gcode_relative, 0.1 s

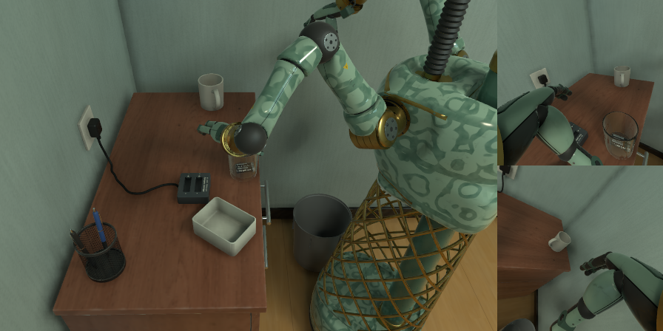R 326 41 289, 0 0 -100, 100 0 0, 81, tips 13 -10 103, 18 89 104, 3 90 105. L 299 376 180, 19 -55 -81, -97 -24 -7, 81, tips 13 31 89, 18 -110 90, 3 -110 91. Camera -199 848 729, 51 -54 -67, -72 -70 1

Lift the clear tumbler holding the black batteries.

T2 G91 G1 X0.0 Y3.5 Z-9.2 A-3.8 B-0.7 C1.3 S80.6
